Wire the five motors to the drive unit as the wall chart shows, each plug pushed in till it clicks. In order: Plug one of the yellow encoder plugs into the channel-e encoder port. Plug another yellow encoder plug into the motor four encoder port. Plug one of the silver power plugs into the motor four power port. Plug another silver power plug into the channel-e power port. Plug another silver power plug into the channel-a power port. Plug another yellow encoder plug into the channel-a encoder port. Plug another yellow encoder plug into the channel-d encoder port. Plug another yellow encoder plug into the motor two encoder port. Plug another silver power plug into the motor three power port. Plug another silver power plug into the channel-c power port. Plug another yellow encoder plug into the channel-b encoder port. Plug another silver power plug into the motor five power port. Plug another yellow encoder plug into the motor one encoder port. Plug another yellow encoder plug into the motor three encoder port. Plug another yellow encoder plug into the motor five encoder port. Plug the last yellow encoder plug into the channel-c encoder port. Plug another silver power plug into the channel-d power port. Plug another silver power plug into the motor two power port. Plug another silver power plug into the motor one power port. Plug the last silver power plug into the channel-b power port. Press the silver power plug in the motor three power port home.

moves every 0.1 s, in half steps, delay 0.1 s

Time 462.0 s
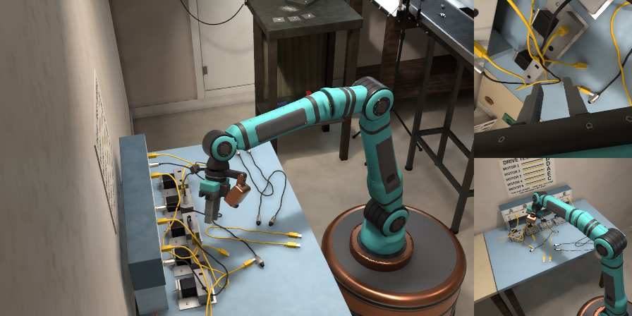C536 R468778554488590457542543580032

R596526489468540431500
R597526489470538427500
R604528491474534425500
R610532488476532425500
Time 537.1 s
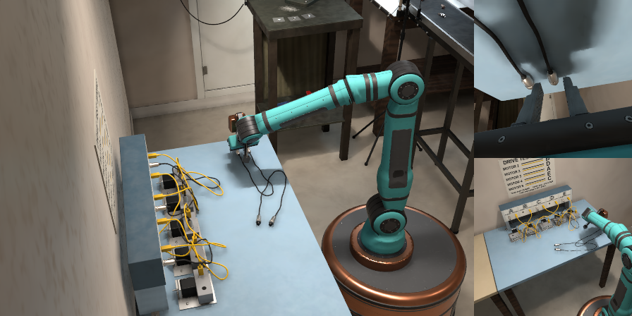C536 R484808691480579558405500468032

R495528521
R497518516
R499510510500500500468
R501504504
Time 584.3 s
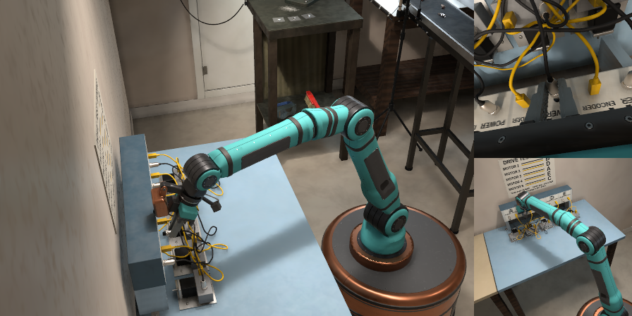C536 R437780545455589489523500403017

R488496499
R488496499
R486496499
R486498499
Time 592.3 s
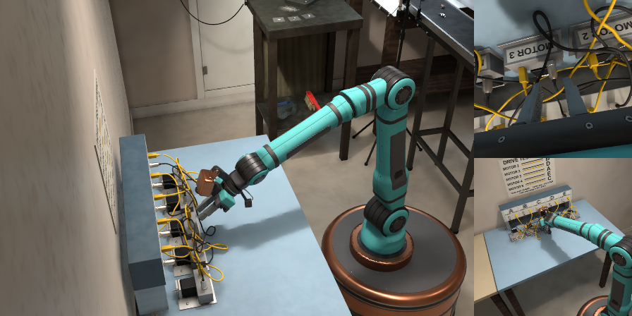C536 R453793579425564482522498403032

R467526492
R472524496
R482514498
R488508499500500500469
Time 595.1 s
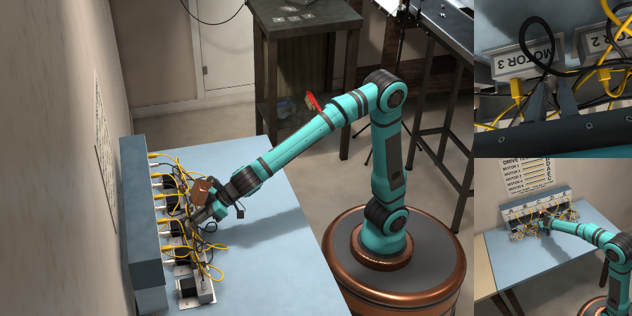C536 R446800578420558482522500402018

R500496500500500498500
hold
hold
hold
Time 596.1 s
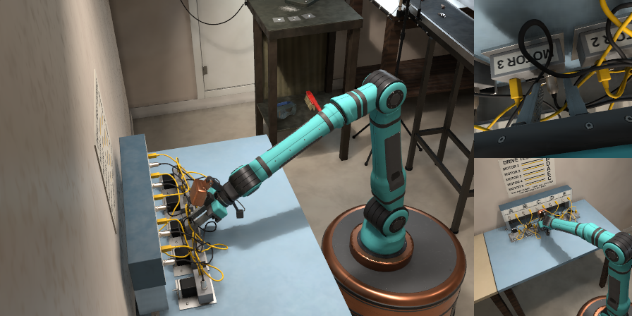C536 R446800577422560482522500403031

R505490503500500502500
R511478505499500504500
R531452509497500505500
R554422515496500507500
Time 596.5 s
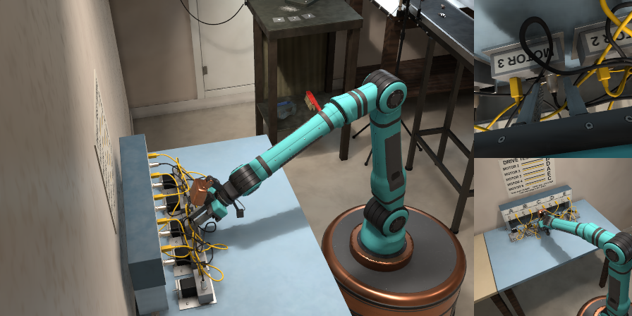C536 R447799578421559482523500403031

R584408526
R614412539499502504500
R634426552502502499500
R645440558503502497500
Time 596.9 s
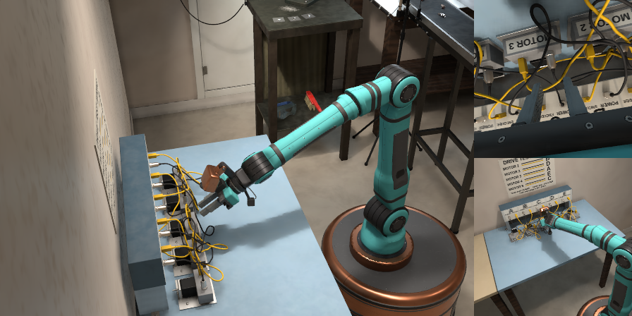C536 R458787581420556481522499403031

R648446560503502495500
R648450560501502494500
R639456555
R623464547501500496500
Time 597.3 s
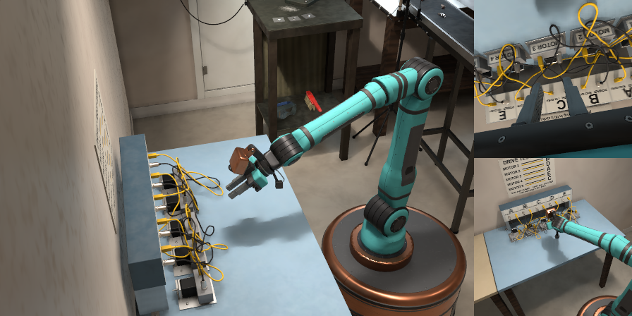C536 R484776591421558483521500402031

R595476535500498498500
R567486521
R541494511500498500500
R521498505
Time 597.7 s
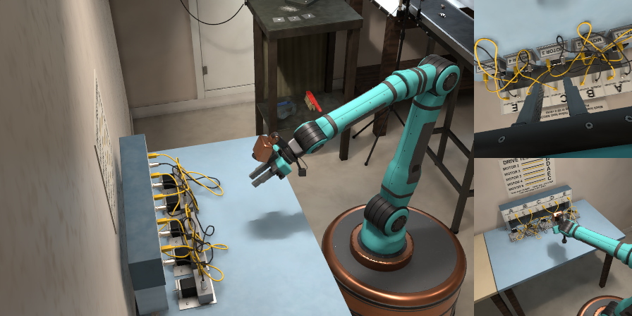C536 R500773597421559482522500402031

hold
hold
hold
hold
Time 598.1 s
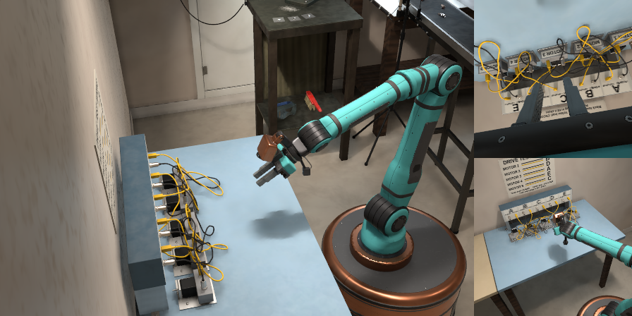C536 R501773597421559482522500403031

hold
hold
hold
hold
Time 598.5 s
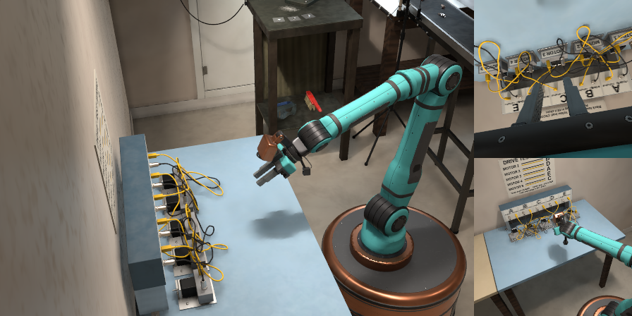C536 R501773597421559482522500403031

hold
hold
hold
hold
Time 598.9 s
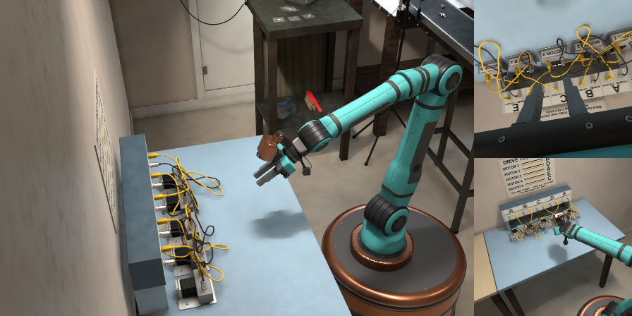C536 R501773597421559482522500403031

done
